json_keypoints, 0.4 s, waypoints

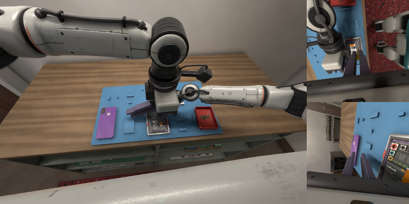R 408 51 55, 5 90 -44, -2 -44 -90, 20. L 332 -60 135, 0 0 -100, -100 3 0, 10. Base. Head -8 54. Camera 142 -9 496, 58 -8 -81, -13 -99 0
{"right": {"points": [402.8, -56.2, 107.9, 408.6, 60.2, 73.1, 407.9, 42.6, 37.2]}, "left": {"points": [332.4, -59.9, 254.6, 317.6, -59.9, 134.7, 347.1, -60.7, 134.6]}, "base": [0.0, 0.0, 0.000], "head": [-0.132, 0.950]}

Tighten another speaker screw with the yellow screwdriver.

{"right": {"points": [402.7, -56.3, 107.9, 408.5, 60.1, 73.1, 407.8, 42.6, 37.1]}, "left": {"points": [331.3, -58.6, 254.4, 324.8, -67.2, 134.5, 336.5, -51.0, 134.4]}, "base": [0.0, -0.1, 0.000], "head": [-0.134, 0.949]}
